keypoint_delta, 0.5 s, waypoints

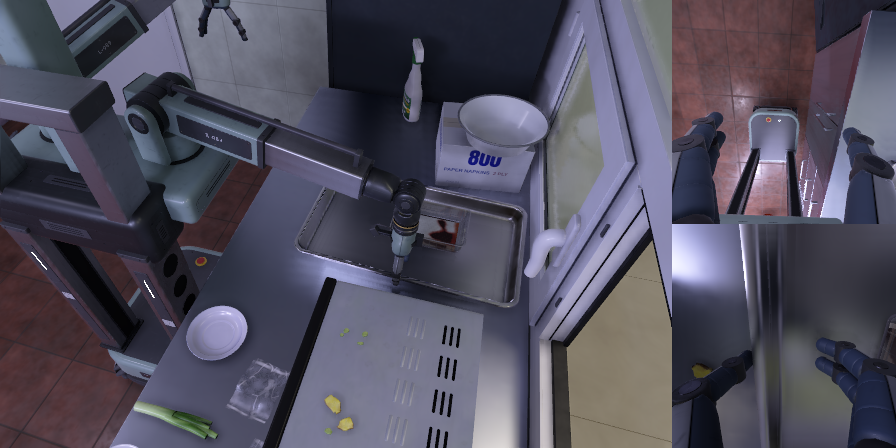R 144 936 684, -2 100 -7, 28 7 96, 66, tips 0 -40 144, 12 43 145, -12 43 145. L -384 676 1453, 0 100 0, 96 0 -28, 126, tips 0 75 145, 12 -74 147, -12 -74 147. Camera 1776, -1 74 67, 100 2 0

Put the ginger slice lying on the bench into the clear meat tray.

R496471490500499496502500505t500496500i500500500m500500500 L500500500
